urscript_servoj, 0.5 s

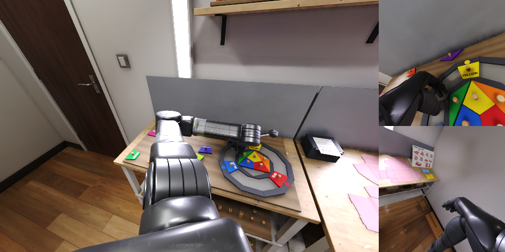R joints 20 128 27 91 125 -90 17, 312 -385 552, 0 0 -100, 100 0 0, 96, tips 15 -12 123, 21 106 124, 4 106 125, -13 107 122, -28 104 102. L joints -13 75 6 117 35 -96 109, 341 535 54, 7 1 -100, -11 -99 -2, 11, tips 14 -33 125, 24 -60 126, 7 -59 125, -10 -41 63, -21 -39 57. Torso joints 275. Base. Head 79 36. Camera 32 87 581, 12 80 -59, 98 -19 -5
servoj([0.3453, 2.2348, 0.4649, 1.5970, 2.1874, -1.5738, 0.3017]) # right
rq_move(0) # right
set_thumb([0.015, -0.012, 0.123]) # right
set_index([0.021, 0.106, 0.124]) # right
set_middle([0.004, 0.106, 0.125]) # right
set_ring([-0.013, 0.107, 0.122]) # right
set_little([-0.028, 0.104, 0.102]) # right
servoj([-0.2322, 1.3096, 0.0967, 2.0501, 0.6073, -1.6745, 1.8984]) # left
rq_move(226) # left
set_thumb([0.014, -0.033, 0.125]) # left
set_index([0.024, -0.060, 0.126]) # left
set_middle([0.007, -0.059, 0.125]) # left
set_ring([-0.010, -0.041, 0.063]) # left
set_little([-0.021, -0.039, 0.057]) # left
set_torso([0.275])
set_base([0.000, 0.000, 0.0000])
set_head([1.3808, 0.6216])

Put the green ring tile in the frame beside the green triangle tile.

servoj([-0.6491, 1.0415, 0.6876, 2.2263, 0.5311, -1.7679, 1.6359]) # left
rq_move(183) # left
set_thumb([0.015, -0.025, 0.124]) # left
set_index([0.024, -0.068, 0.125]) # left
set_middle([0.007, -0.067, 0.125]) # left
set_ring([-0.010, -0.040, 0.065]) # left
set_little([-0.022, -0.039, 0.059]) # left
set_base([0.000, 0.000, -0.0001])
